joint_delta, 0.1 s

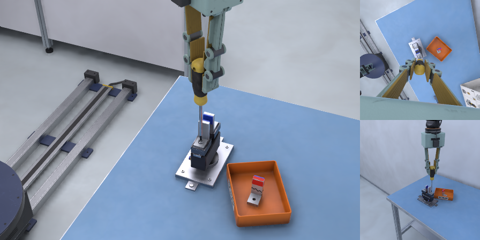R joints 2 44 73 0 63 119, 957 -40 268, 1 0 -100, 86 -52 1, 31. Torso joints 166. Camera 1257 -832 881, -31 69 -65, 92 40 -1

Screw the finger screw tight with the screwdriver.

R500499503502499299470
